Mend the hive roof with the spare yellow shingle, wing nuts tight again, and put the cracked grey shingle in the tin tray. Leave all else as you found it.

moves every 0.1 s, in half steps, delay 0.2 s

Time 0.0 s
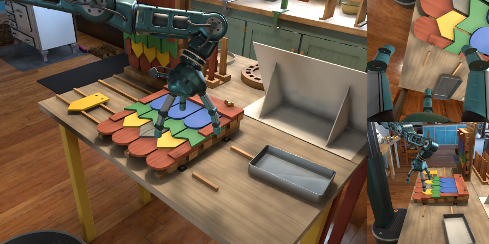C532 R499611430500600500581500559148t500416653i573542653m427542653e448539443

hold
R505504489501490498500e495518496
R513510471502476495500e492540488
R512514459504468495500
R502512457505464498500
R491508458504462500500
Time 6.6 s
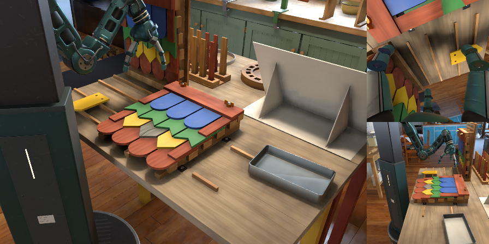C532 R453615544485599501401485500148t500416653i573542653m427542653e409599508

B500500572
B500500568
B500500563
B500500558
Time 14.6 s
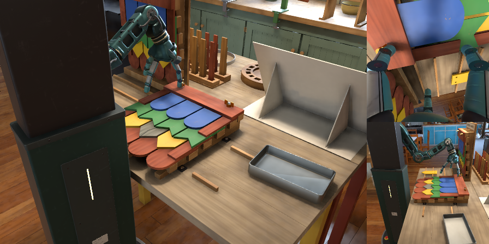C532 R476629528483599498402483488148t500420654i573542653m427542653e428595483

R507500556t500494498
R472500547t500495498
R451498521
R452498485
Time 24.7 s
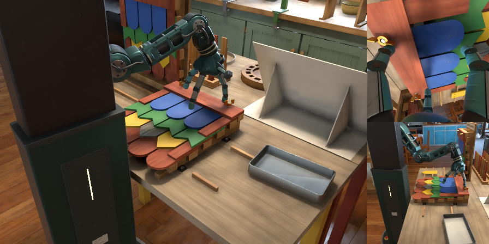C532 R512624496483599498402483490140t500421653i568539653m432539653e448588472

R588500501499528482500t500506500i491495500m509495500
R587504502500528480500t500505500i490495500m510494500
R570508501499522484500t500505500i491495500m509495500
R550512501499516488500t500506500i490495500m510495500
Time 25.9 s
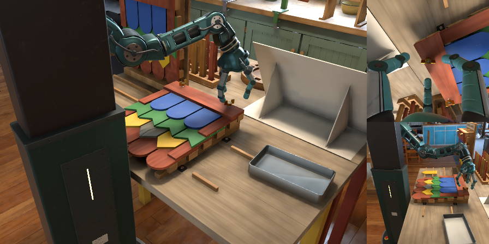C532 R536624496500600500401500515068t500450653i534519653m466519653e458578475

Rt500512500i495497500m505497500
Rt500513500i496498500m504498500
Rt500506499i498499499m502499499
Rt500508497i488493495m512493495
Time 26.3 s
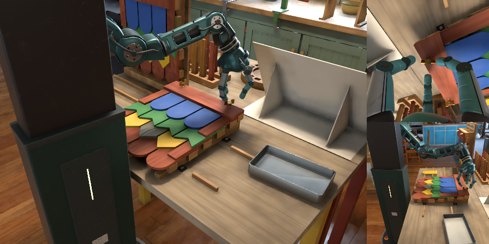C532 R536624496500600500401500515045t500465653i525514653m475514653e458578475

Rt500503500i499500500m501500500
Rt500504499i495497498m505497498
Rt500510497i490494495m510494495
Rt500502501i504502501m496502501
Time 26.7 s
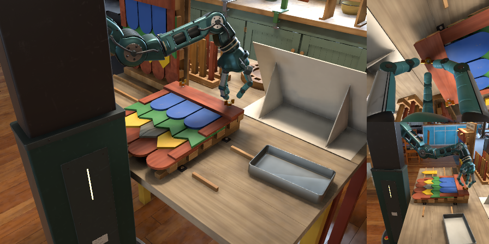C532 R536624496500600500401500515033t500471652i520512651m480511651e458578475

hold
hold
Rt500498501
hold
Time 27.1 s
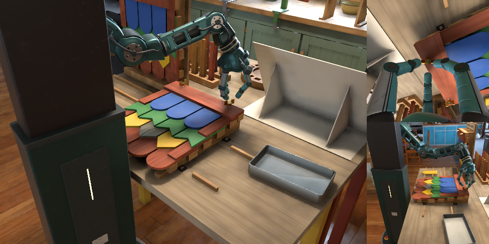C532 R536624496500600500401500515035t500473653i522513652m478513652e458578475

hold
R501514498500504500500
R499530497500506500500
R499536497
R498534499500502500500
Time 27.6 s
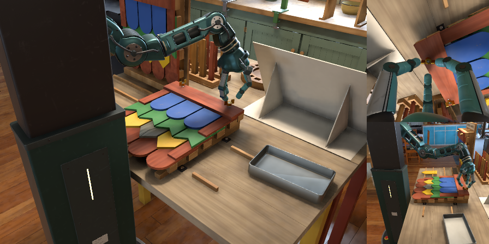C532 R536626496500600500401500516038t500473653i524514652m477514652e458578475

R500520500
R500508500
hold
hold
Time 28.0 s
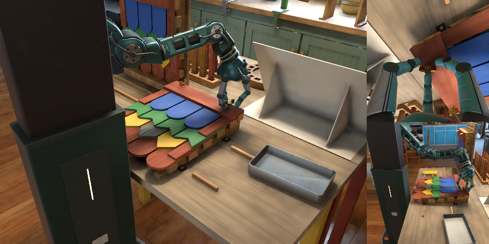C532 R536632496500600500402500518038t500473653i524514652m477514652e457579475

Rt500506499i496498500m504498500
hold
Rt500505500
Rt500504500i496498500m504498500
Rt500504500i496498500m504498500
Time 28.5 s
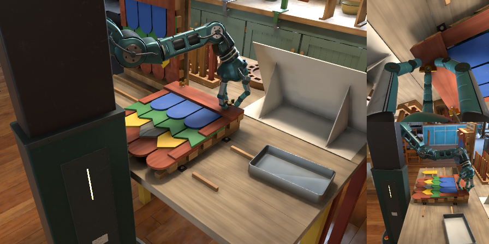C532 R536632496500600500402500518030t500478652i521512652m479512652e457579475

Rt500505500i496498500m504498500
Rt500504500i496498500m504498500
Rt500504500i496498500m504498500
Rt500504500i496498500m504498500
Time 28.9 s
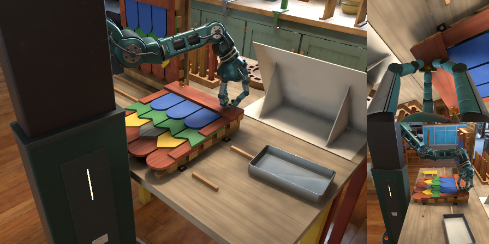C532 R536632496500600500402500518021t500483652i517510652m483510652e457579475

Rt500505500i496497500m504498500
Rt500499500i495497500m500500499
Ri495497500
Ri494497499m500500499
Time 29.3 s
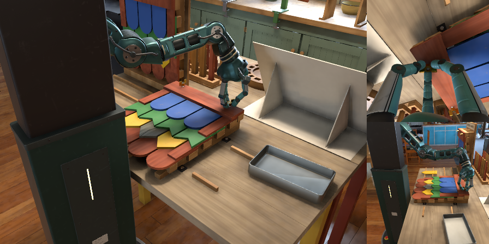C532 R536632496500600500402500518015t500486653i514508653m485508653e457579475

Rt500502500i497498499m501499500
Rt500506498i493496496m506496498
Rt500509496i489494493m511494495
Rt500511495i486492491m513492493
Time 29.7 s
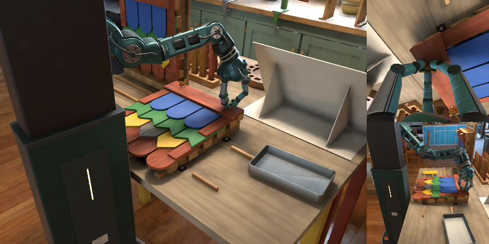C532 R536632496500600500402500518014t500485653i512507654m485509653e457579475

Rt500510495
R501498503500492500500
R501498503500476500500
R501492503500474500500
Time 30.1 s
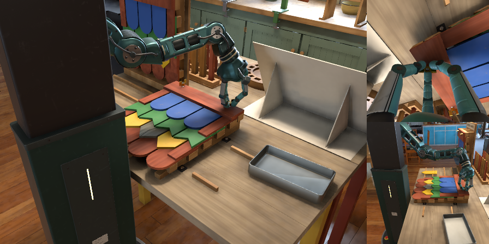C532 R536632496500600500401500516012t500486652i511506653m486508652e457579475

R499482502
R499474502502496501500
R499470502t500508497i490494494m510494495
R501476498500500500500t500506497i492495496m508495496
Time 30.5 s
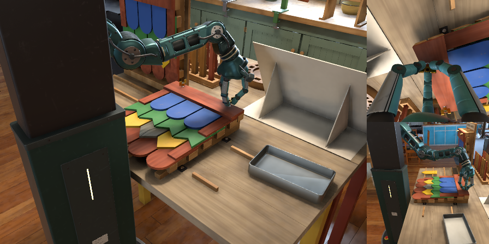C532 R536629496500600500400500504011t500486652i511506652m486508652e457580474

hold
hold
hold
hold
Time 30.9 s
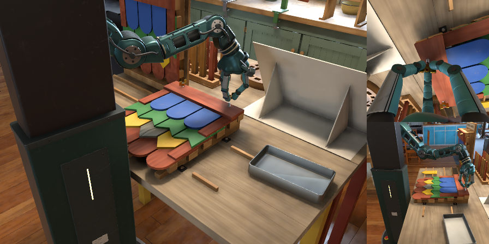C532 R536626496500600500400500504012t500486652i511506653m486508652e458579474

R458500514500496500500
R416498525500492500500
R394500529500490500500
R396500530500490500500t500508496i490494494m511494494
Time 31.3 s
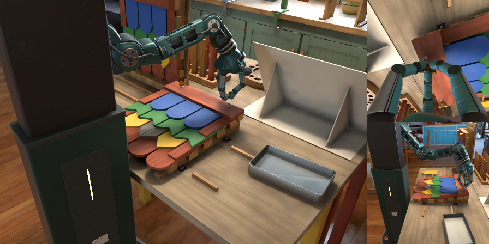C532 R528626499500600500400500501012t500486652i511506653m486508652e451585474

R395502531499490502500t500509496i489493494m512493494
R398500530499490502500i488493493m512493493
R398500530499490502500
R396502530499490502500
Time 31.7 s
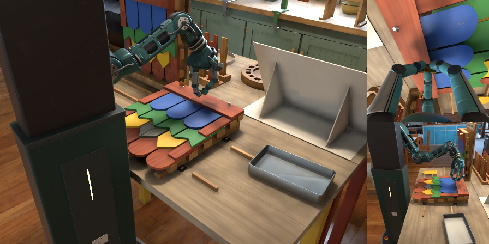C532 R506626505501600500400501494011t500486652i511506652m486508652e436595473

R396502530501490503500
R396500530501490503500
R396500530499490502500
R398500530499490502500
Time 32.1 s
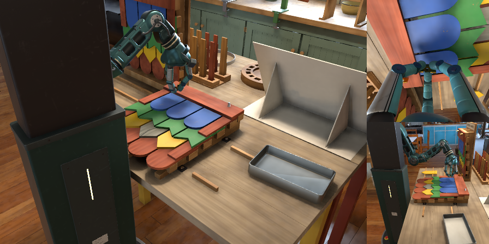C532 R485626512501600500401501487011t500486652i511506652m486508652e423600472

R398500530499490502500
R400500531499490502500
R398502530499490502500
R401508529501490503500
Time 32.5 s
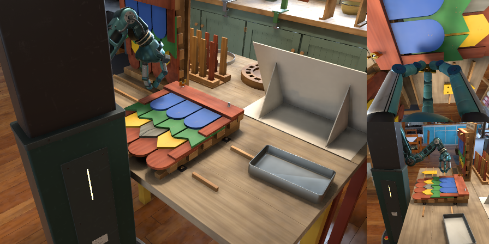C532 R463625518501600500402501479011t500486652i511506652m486508652e412603469

R416532525501492503500
R434558518499494502500
R463584509499496502500
R488594503t500507497i493495496m508495496
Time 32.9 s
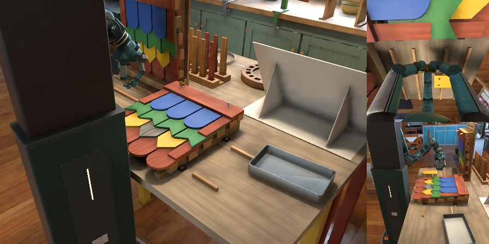C532 R445632523500600500404500474011t500486652i511506652m486508652e405605465

R500582500t500508496i492495495m510494495
R500562500t500509496i490494495m511494494
R500538500t500510495i489493493m512493493
R500524500t500508496i491494495m511494494
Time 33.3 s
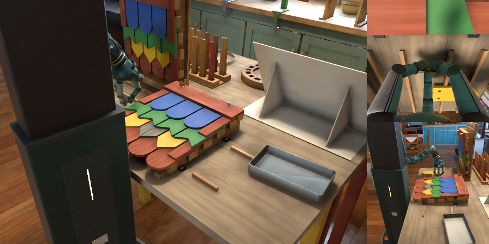C532 R443649524499600499404499473012t500486652i511506652m486508652e403605460

Rt500507497i493495496m509495496
R501504498
hold
R500500500
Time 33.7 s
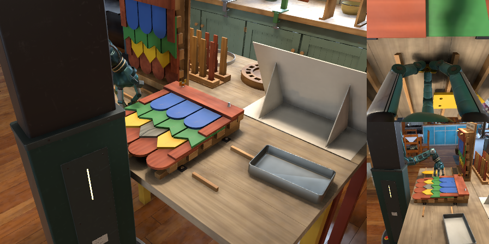C532 R443652524500600500404499473012t500486652i511506652m486508652e402606459

Rt500505497i495496497m507496496
Rt500502499i498499499m502499499
Rt500499500i501500500m499500500
Rt500499500i501501500m499501500
Rt500498500i502501500m499501500
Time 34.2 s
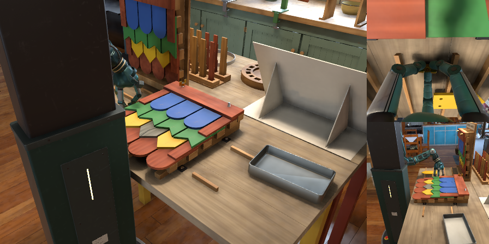C532 R443652524500600500404499473013t500485652i511507653m485509652e402606459

Rt500497500i502501500m498501500
Rt500494500i506504500m495503500
Rt500491500i509505500m493504500
Rt500493500
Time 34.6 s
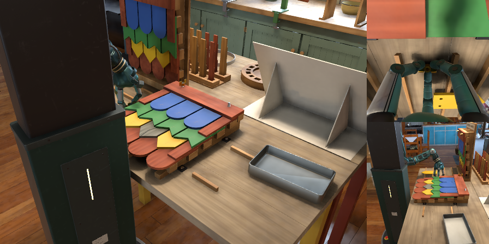C532 R443652524500600500404499473018t500483652i513508653m483510653e402606459

Rm498501500
hold
hold
R500498500
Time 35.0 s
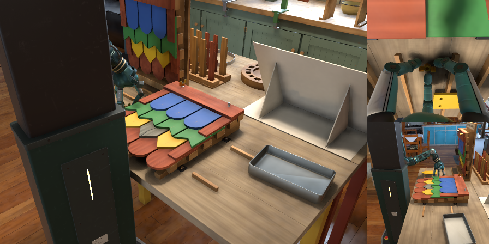C532 R443652524500600500404499473034t500475652i522513653m478513652e402606459

R500484500
R500472500
R500466500
R500468500
R500478500
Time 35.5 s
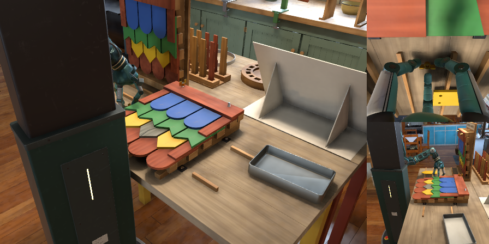C532 R443648524500600500404500473034t500475652i522513653m478513652e403605460

hold
hold
hold
R500458500t500498500i502501500m498501500
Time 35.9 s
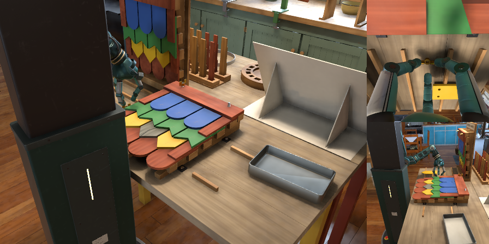C532 R443645524500600500404500473034t500475652i522513653m478513652e403605460

R504416502
R520404505
R539418507
R567448513
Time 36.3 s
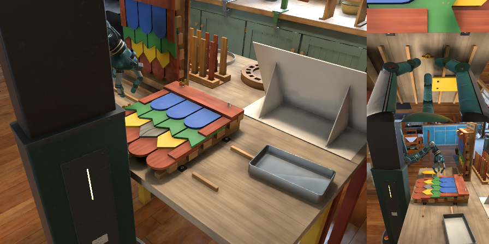C532 R445631524500600500404500473037t500473652i523514653m477513652e405605466

R590476519
R600494522
R601498520
R601500520
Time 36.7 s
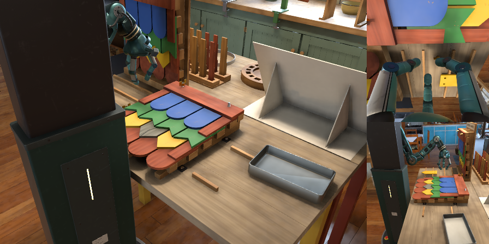C532 R462624528499600500404499473038t500473652i524514653m476514653e415601476

R600500522
R600500522
R598500521
R580500517
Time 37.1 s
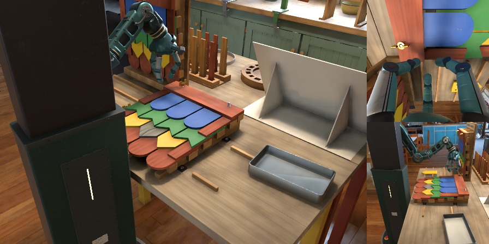C532 R483624532499600499404499473038t500473652i524514653m476514653e428595483

R559502511
R530500507
hold
hold
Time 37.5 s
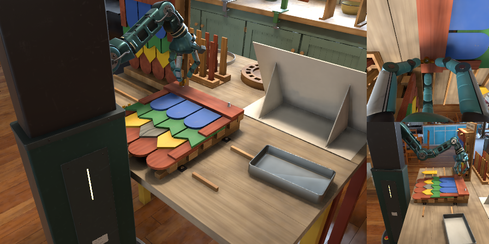C532 R497624534499600499404499473038t500473652i524514653m476514653e436589487

hold
hold
hold
hold
R498518499501496498500
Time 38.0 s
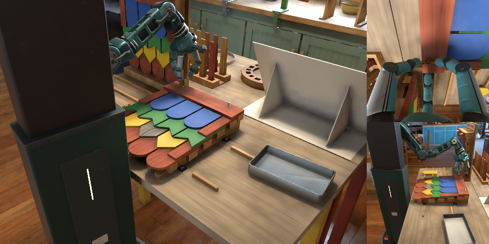C532 R497624535500600500404499473038t500473652i524514653m476514653e435590487

R498534499501492498500
R498540499
R500534500
R500520500
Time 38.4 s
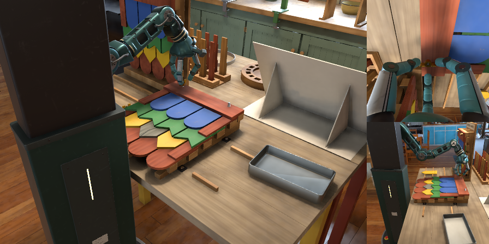C532 R496629535500600500405500469038t500473652i524514653m476514653e434591485

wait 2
Rt500503500i497498500m503499500
Rt500505500i495497500m504497500
hold
Rt500505500i495497500m505497500
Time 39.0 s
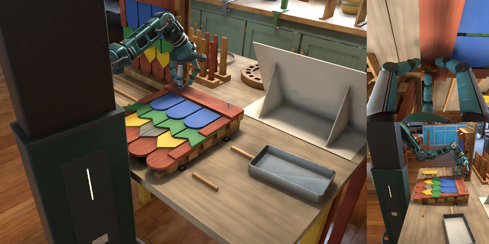C532 R496632535500600500405500469035t500474652i523513653m477513653e433592485

Rt500505500i495497500m505497500
Rt500505500i495497500
Rt500505500i495497499m505497500
Rt500505500i494497499m505497500
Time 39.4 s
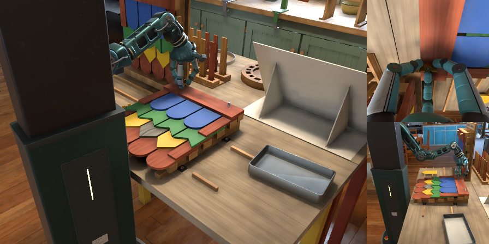C532 R496632535500600500405500469022t500481652i517510653m483510653e433592485

Rt500505500i499499499m505497500
Rt500505500m501500500
Rt500506499m500500499
Rt500504498i493496498m507496497
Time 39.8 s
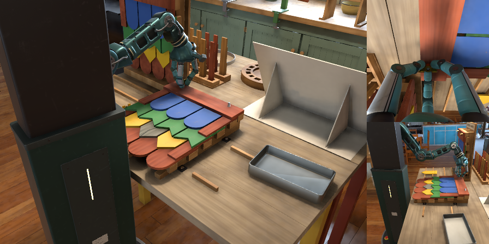C532 R497632534500600500405500469015t500485653i514508653m486508654e434592485

Rt500507496i488493495m512493494
Rt500509494i484491492m516491491
R498500499500496500500t500509495i486492492m515492492
R497500501500484500500m515492492
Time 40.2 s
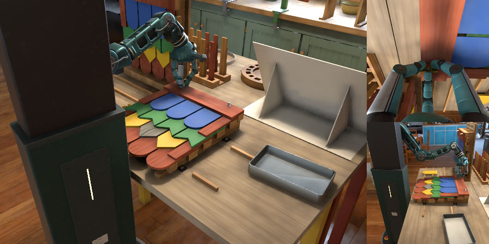C532 R497632534500600500405500469013t500487653i513508653m487508653e434592485

R497498501500472500500m514492492
R498488499500478500500i487493493
R498478499
R498472499t500506497i489494494m513494494
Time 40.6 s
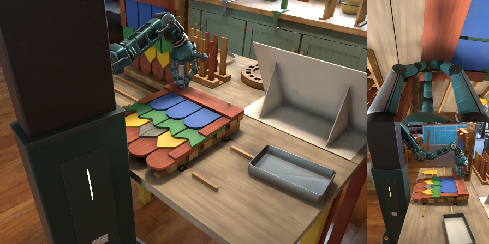C532 R497632535501600500410500457012t500487652i513507652m487508653e434592484

R498472499t500505498i491496495m511495495
R500482500i490496495m511495495
Ri490496495m512494494
Ri490496495m512495494
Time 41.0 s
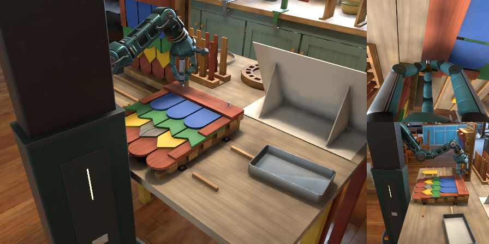C532 R496626535501600500410501456012t500487652i513507652m486508653e435591484

Ri490496495m512495494
R492500498i490496495m512495494
R457500498500504500500i490496495m512495494
R418500496500506500500i489496495m512495494
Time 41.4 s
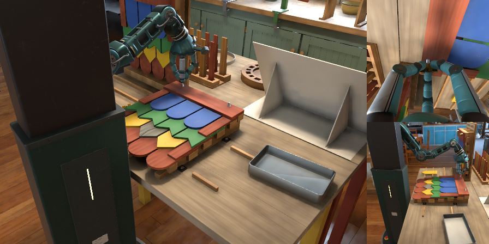C532 R496626534500600500410500456012t500487652i513507652m487508653e434591484

R399500495500508500500i489496495m512495494
R394500496500508500500t500506497i488496494m514494493
R394500496499508502500i487495493m515494492
R397500495499510502500t500508496i486494492m516493491
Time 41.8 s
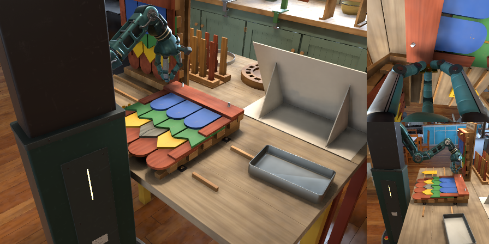C532 R477626534501600501408501461012t500487652i513507652m487508653e423598480

R399500495499510502500i486494492m516493491
R397502495499508502500i486495493m515494492
R394504496499508502500i486495493m515494492
R399508495499508502500i486495493m515494492
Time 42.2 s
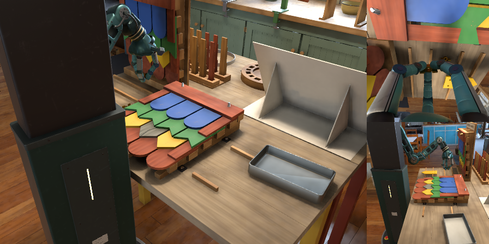C532 R455626533501600501406501467011t500487652i513507652m487508653e412602475

R414532496499506502500t500507497i486495493m515494492
R435560499499506502500i486495493m516494492
R463584499t500505497i488496494m514495493
R487592499t500504498i489497495m512496494
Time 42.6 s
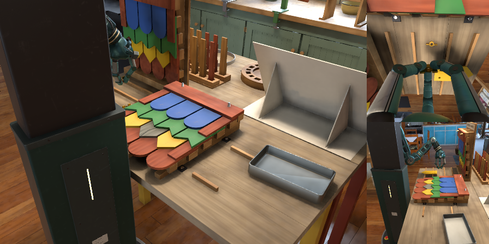C532 R436633532501600500404501472011t500487652i513507652m487508653e404604469

R498580499i489497495m513496494
R500560500t500506498i487496494m514495493
R500540500t500507497i486495493m516494492
R500524500t500506498i487496494m515495493
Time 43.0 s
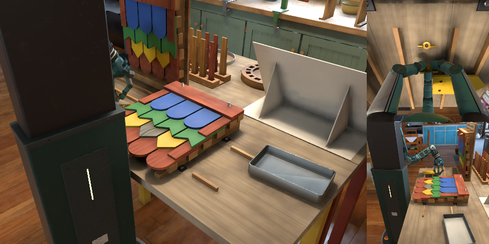C532 R435649532500600500404500472012t500487652i513507652m487508653e402605464

R500510500t500504498i489497495m512496494
Ri489497495m512496494
Ri487496494m513496494
Rt500506497i486496493m515495493
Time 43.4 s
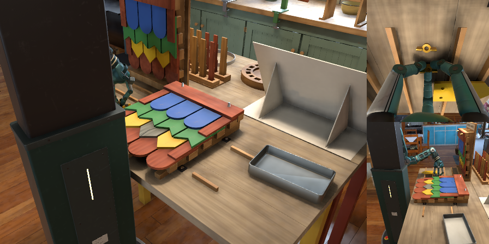C532 R435652532500600500404500472012t500487652i513507652m487508653e402605463

R500502500t500505498i489497495m512496495
Rt500502499i496499498m504499498
Rt500499500i501500500m499500500
Rt500498500i501501500m499501500
Rt500498500i502501500m498501500
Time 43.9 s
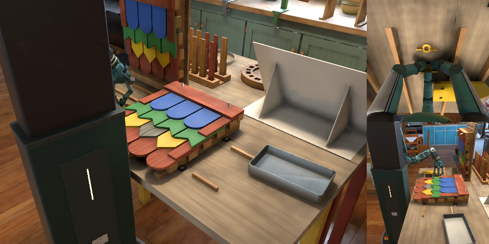C532 R435652532500600501404500472013t500487652i513508652m486508653e402605463

Rt500497500i502501500m498501500
Rt500493500i505503500m495503500
Rt500488500i510506500m491505500
Rt500487500i511506500m490506500
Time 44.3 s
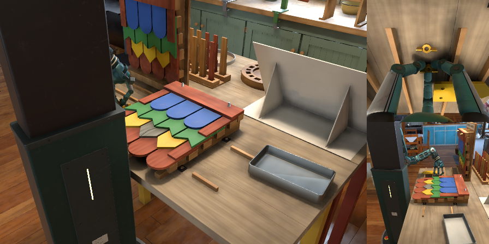C532 R435653532500600500404500472017t500484652i515508652m485509652e402605463

Rt500489500i510506500m491505500
R500498500m494504500
R500486500t500501500i499499500m501499500
R502472501t500512497i485492495m515492495
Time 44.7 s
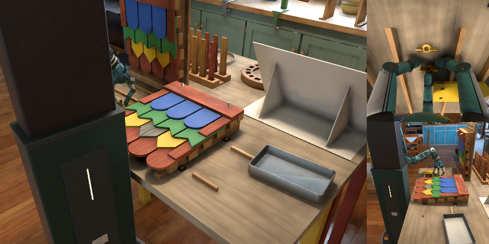C532 R435653532500600500404500472041t500471652i525514652m476514652e402605463

R502464501t500523492i472484487m528484487
R500466500t500501501i500500501m500500501
R500480500t500501501i499500501m501500501
Rt500489505i514508507m485508507
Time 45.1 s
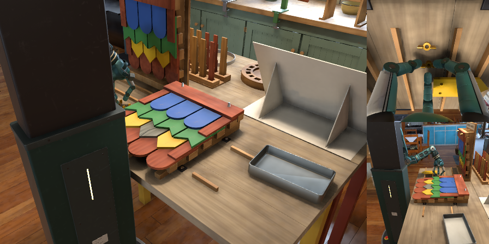C532 R435647532500600501404500472007t500485647i509505645m492505646e403605464

R500500500
hold
R500492500t500496500i504503501m495503501
R500454500t500492501i507504501m493504501
